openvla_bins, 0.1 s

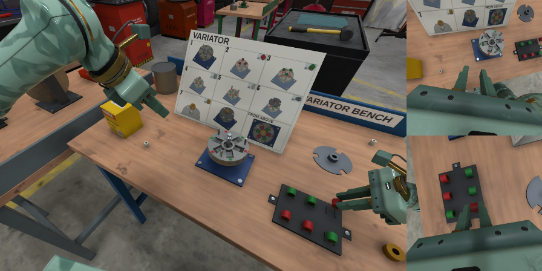R 360 169 455, -42 45 79, 48 -63 61, 19. L -102 -64 414, 40 38 83, 60 58 -55, 27. Base. Camera 520, 0 -70 -72

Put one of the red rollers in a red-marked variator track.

116 113 125 125 132 122 35 128 128 128 128 128 128 62 128 128 128
